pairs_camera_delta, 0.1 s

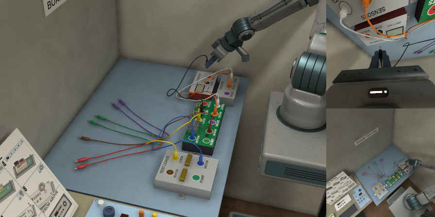R 190 -187 1756, -50 50 71, -49 50 -71, 10. Base. Camera 1008, 1 -81 -58

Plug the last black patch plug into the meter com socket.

position x=+6 y=+22 z=+11 rotation rx=+2.0 ry=+2.6 rz=+6.3 grip=-10 | base forward=+0 left=+0 turn_left=+0.0
